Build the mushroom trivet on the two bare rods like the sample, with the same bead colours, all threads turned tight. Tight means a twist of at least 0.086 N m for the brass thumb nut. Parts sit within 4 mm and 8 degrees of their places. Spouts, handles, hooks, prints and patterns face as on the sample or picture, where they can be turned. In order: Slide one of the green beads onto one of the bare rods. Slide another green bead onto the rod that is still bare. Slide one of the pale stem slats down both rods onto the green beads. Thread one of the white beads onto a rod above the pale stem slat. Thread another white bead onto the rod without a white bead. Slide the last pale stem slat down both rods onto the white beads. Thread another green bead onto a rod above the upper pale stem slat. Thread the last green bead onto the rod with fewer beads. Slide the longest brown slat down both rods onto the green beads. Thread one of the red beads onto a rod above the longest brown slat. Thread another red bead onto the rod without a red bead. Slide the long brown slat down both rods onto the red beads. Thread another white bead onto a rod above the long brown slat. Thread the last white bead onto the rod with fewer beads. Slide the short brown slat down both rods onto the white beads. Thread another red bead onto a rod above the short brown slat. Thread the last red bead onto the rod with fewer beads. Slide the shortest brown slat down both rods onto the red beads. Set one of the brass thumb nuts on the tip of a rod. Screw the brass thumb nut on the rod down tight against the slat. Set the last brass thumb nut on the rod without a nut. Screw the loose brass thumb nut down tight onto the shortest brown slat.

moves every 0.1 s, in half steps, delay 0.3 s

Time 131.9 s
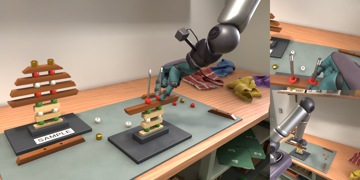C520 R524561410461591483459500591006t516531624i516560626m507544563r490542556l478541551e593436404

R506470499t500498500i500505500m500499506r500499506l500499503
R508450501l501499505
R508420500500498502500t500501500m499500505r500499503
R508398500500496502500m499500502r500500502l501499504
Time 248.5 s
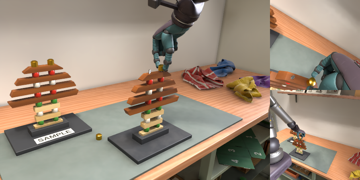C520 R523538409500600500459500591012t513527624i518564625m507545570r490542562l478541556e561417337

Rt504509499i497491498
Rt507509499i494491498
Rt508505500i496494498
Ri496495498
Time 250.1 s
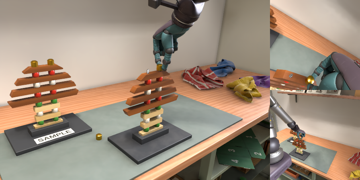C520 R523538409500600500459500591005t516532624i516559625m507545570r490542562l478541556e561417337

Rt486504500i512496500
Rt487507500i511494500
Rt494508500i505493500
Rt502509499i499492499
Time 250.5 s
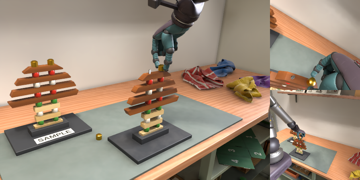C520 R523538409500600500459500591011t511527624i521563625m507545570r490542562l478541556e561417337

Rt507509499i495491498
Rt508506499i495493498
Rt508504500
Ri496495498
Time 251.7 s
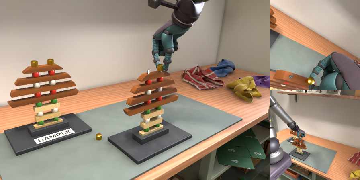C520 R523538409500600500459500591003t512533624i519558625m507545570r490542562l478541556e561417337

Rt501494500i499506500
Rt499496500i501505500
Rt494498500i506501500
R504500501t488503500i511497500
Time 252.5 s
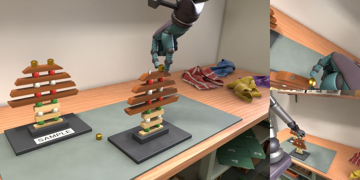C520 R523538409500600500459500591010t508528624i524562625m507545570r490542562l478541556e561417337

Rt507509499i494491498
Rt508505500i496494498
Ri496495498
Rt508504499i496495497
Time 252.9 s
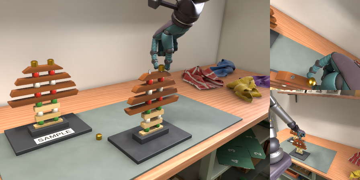C520 R523538410500600500459500591000t504537624i528555625m507545570r490542562l478541556e561417337

Rt509504498i495495497
Rt510504498i495495497
Rt510505498i495495497
Rt509506498i496494498
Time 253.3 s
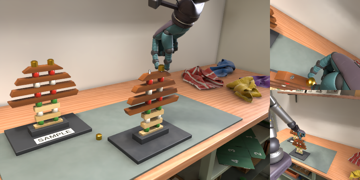C520 R523538410500600500459500591000t506536624i525556625m507545570r490542562l478541556e561417337

Ri496494498
Rt506507498
Rt503497500i498502500
Rt502494500i499506500
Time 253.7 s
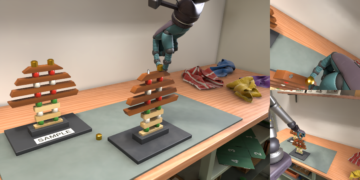C520 R523538410500600500459500591003t513533624i519558625m507545570r490542562l478541556e561417337

hold
Rt496496500i504504500
Rt490501500i510499500
Rt486505500i513495500
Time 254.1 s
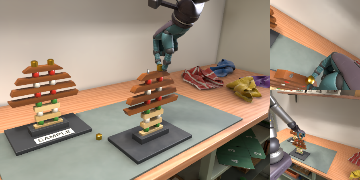C520 R523538410500600500459500591009t517529624i516562625m507545570r490542562l478541556e561417337

Rt488507500i510494500
Rt495508500i503493500
Rt503508500i498492499
Rt508509499i495491498
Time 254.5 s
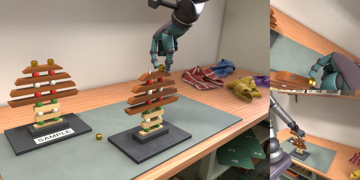C520 R523538410500600500459500591008t505530624i527561625m507545570r490542562l478541556e561417337

Rt508505500i495493498
Rt507504499
Rt508504499i496495497
R502500498i496495497
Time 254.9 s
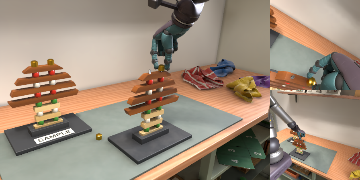C520 R523538410500600500459500591000t504537624i527555625m507545570r490542562l478541556e561417337

Rt509505498i495495497
Rt509505498i494495498
Rt510505498
Rt509506498i496494498
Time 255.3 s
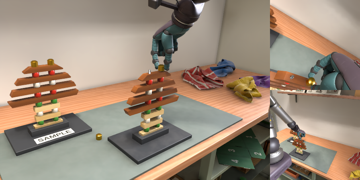C520 R523538410500600500459500591000t507535624i524556625m507545570r490542562l478541556e561417337

hold
Rt503498500i497502500
Rt502495500i498505500
Rt502494500i499506500
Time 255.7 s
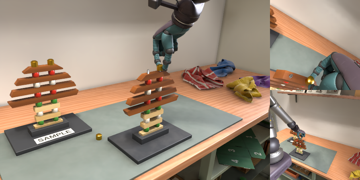C520 R523538409500600500459500591003t514533624i517558625m507545570r490542562l478541556e561417337

Rt498496500i502504500
Rt492499500i507501500
Rt487503500i512497500
Rt487506500i512494500
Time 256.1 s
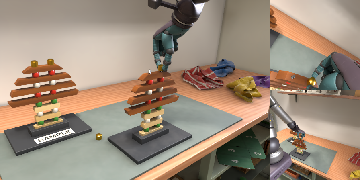C520 R523538409500600500459500591011t517528624i515563625m507545570r490542562l478541556e561417337

Rt493508500i507493500
Rt500508500i500492499
Rt506509499i495491498
Rt508508499i495491498
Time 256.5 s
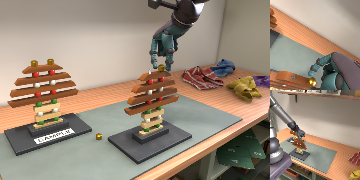C520 R523538409500600500459500591006t503531624i529560625m507545570r490542562l478541556e561417337

Rt508505499i496494498
Ri496495498
Rt508504499i495495497
Rt509504499i495495497
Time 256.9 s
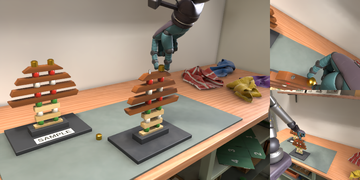C520 R523538409500600500459500591000t504537624i527555625m507545570r490542562l478541556e561417337

Rt510505498i495495497
Rt510506498i495494497
Rt509507498i495493498
Rt508508498
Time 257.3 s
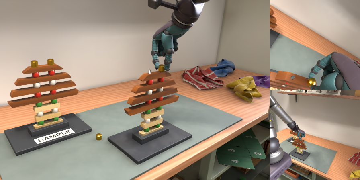C520 R523538409500600500459500591003t507533624i523557625m507545570r490542562l478541556e561417337

hold
Rt502499499i499502499
Rt501496499i499505499
Rt499496499i500505499
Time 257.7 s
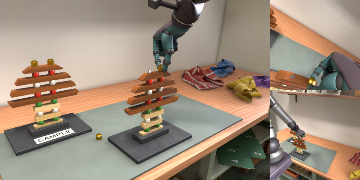C520 R523538409500600500459500591006t515531625i516559626m507545570r490542562l478541556e561417337

Rt495498500i505503500
Rt489502500i510499500
Rt487506500i513495500
Rt490507500i509493500
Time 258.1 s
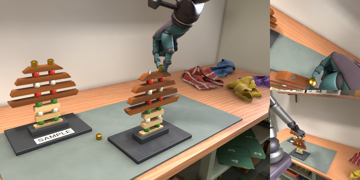C520 R523538409500600500459500591011t516527624i516563625m507545570r490542562l478541556e561417337

Rt497507500i503492500
Rt504508500i497491499
Rt507509499i494491498
Rt508505500i495494498
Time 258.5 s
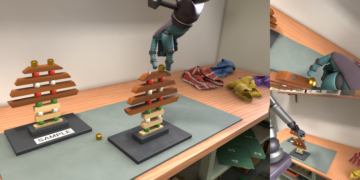C520 R523538409500600500459500591004t502533624i530559625m507545570r490542562l478541556e561417337

Ri496495498
Rt507504499i496495498
Rt508504498i496495497
Rt509505498i495495497
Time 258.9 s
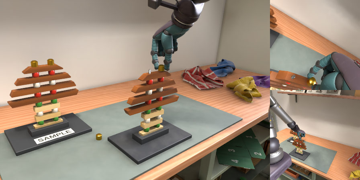C520 R523538409500600500459500591000t505536624i526555625m507545570r490542562l478541556e561417337

Rt510506498i495495497
Rt510507498i495494498
Rt509508498i496493498
hold
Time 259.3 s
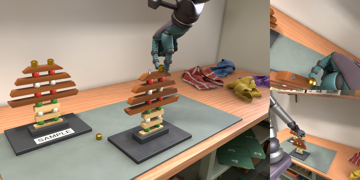C520 R523538409500600500459500591003t508533624i522557625m507545570r490542562l478541556e561417337

Rt503499500i498501500
Rt502496499i499504499
Rt501495499i499505499
Rt497497500i503503500
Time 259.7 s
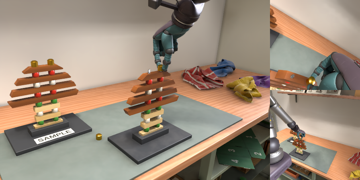C520 R523538409500600500459500591005t515531624i516559626m507545570r490542562l478541556e561417337

Rt491500500i508500500
Rt487505500i512496500
Rt488507500i512493500
Rt494508500i505493500
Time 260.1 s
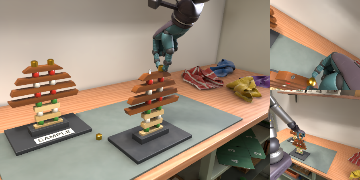C520 R523538409500600500459500591012t515527624i517564625m507545570r490542562l478541556e561417337

Rt502508500i499492499
Rt507509499i495491498
Rt508506500i495493498
hold
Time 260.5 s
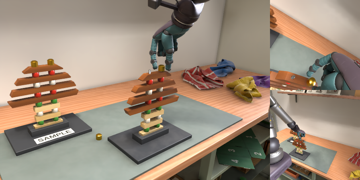C520 R523538409500600500459500591002t502534624i529557625m507545570r490542562l478541556e561417337

Rt508504499i496495497
Ri496495497
Rt509505498i495495497
Rt510505498i495495498
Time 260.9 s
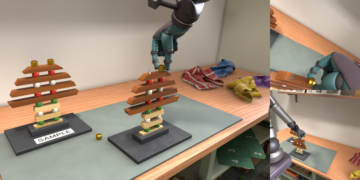C520 R523538409500600500459500591000t505536625i526555625m507545570r490542562l478541556e561417337

Rt510506498i495494498
Rt509507498i495493498
Rt508508497
Rt505500500i497500500
